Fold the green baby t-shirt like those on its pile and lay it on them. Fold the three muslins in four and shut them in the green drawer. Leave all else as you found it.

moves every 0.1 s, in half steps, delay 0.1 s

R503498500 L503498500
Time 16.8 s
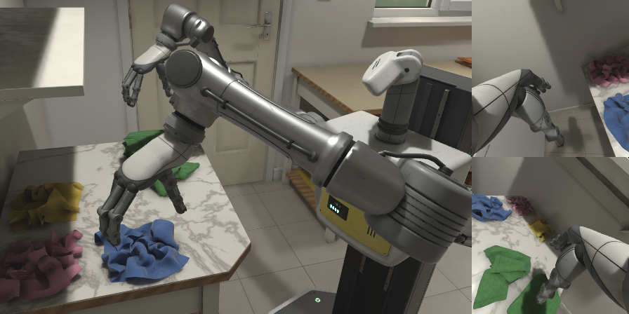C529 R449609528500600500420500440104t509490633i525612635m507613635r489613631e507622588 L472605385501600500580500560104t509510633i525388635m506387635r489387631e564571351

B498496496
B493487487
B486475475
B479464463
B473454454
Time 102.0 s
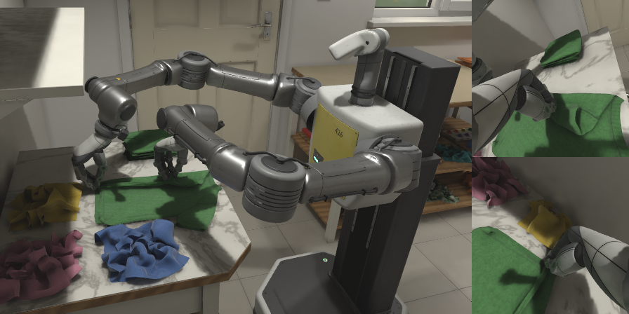C529 R416658489514599504406515470000t519552631i519561636m506555633r489553631e475600571 L467654499500600500580500440000t519450631i521439636m506442634r489445632e527602407

Rt502521489 L483470502500510500500t502477489
Rt502521489 L481474505500510500500t502477488
Rt502521489 L483476509500510500500t502478488m500508496r500501500
Rt502521489 L488478516500508500500t502478488
Rt502521489 L493480520500508500500t502478489
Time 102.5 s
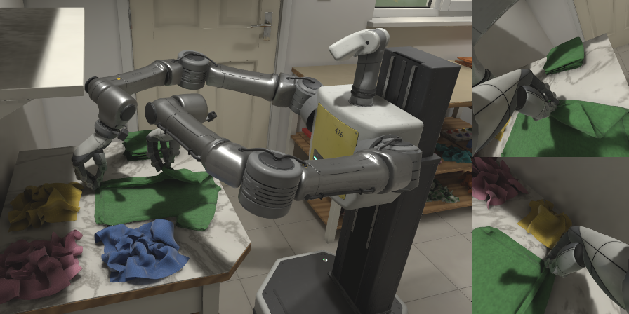C529 R416658489514599504406515470000t519552631i519561636m506555633r489553631e475600571 L462647501500600500574499433000t519448631i528442636m506442634r489446632e525601411

Rt502521489 L496484522t502479489
Rt502521489 L496488522502504501500t502479489
Rt502521489 L497492518t502478489
Rt502521489 L499496512t502478489
Rt502521489 Lt502478489
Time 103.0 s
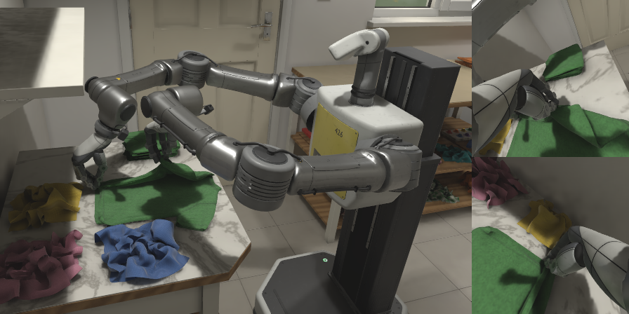C529 R416658489514599504406515470000t519552631i519561636m506555633r489553631e475600571 L460645506500600500572500430000t519448631i528441636m506441635r489447632e523601415

Rt502521489 L502498501499502502500t502478488m500509496
Rt502521489 Lt502478488
Rt502521489 L503498500500500500500t502478488r500501500
Rt502521489 Lt502478489
Rt502521489 Lt502478489
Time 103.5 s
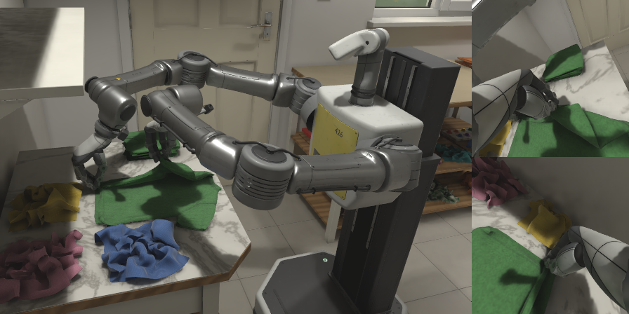C529 R416658489514599504406515470000t519552631i519561636m506555633r489553631e475600571 L460645506500600500571500430000t519448631i528441636m506441635r489448632e522601415

Rt502521489 Lt502478489
Rt502521489 Lt502478488
Rt502521489 Lt502478488
Rt502521489 Lt502478488
Rt502521489 Lt502478488
Rt502521489 Lt502478488i493520491
Rt502521489 Lt502478488
Rt502521489 Lt502479488
Rt502521489 Lt502478488
Rt502521489 Lt502478488i496523490
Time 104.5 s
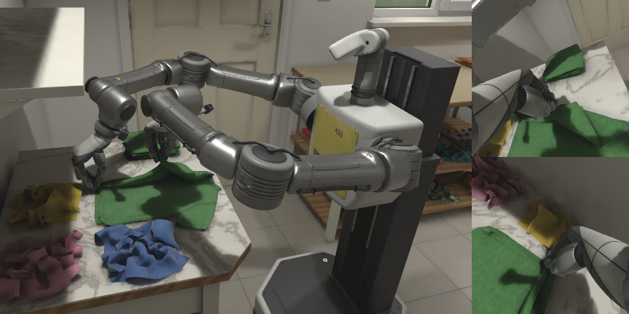C529 R416658489514599504406515470000t519552631i519561636m506555633r489553631e475600571 L460645506500600500572500430000t519447631i525438637m506441635r489448632e522601415

Rt502521489 Lt502478489
Rt502521489 Lt502478488
Rt502521489 Lt502478488i494520491
Rt502521489 Lt502478488m500510495
Rt502521489 Lt502478488
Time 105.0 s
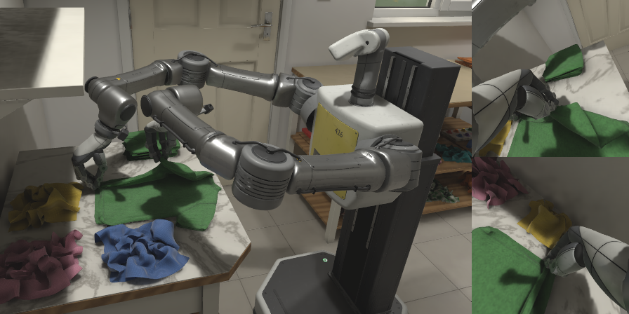C529 R416658489514599504406515470000t519552631i519561636m506555633r489553631e475600571 L460645506500600500572500430000t519447631i526441636m507441635r489448632e522601415

Rt502521489 Lt502478488
Rt502521489 Lt502478488
Rt502521489 Lt502478488
Rt502521489 Lt502478488
Rt502521489 Lt502478488
Rt502521489 Lt502478488
Rt502521489 Lt502478488
Rt502521489 Lt502478488
Rt502521489 Lt502478488
Rt502521489 Lt502478488
Rt502521489 Lt502478488
Rt502521489 Lt502478488
Rt502521489 Lt502478488
Rt502521489 Lt502478488
Rt502521489 Lt502478488
Rt502521489 Lt502478488
Rt502521489 Lt502478488
Rt502521489 Lt502478488
Rt502521489 Lt502478488
Rt502521489 Lt502478488
Rt502521489 Lt502478488
Rt502521489 Lt502478488
Rt502521489 Lt502478488
Rt502521489 Lt502478488
Rt502521489 Lt502478488
Rt502521489 Lt502478488
Rt502521489 Lt502478488
Rt502521489 Lt502478488
Rt502521489 Lt502478488
Rt502521489 Lt502478488
Rt502521489 Lt502478488
Rt502521489 Lt502478488
Rt502521489 Lt502478488
Rt502521489 Lt502478488
Rt502521489 Lt502478488
Rt502521489 Lt502478488
Rt502521489 Lt502478488
Rt502521489 Lt502478488
Rt502521489 Lt502478488
Rt502521489 L502498504t502478488
Rt502521489 L504498508500498500500t502478488
Rt502521489 L507500518500496500500t502478488
Rt502521489 L506502525500494500500t502478488
Rt502521489 L506504532500492500500t502478488
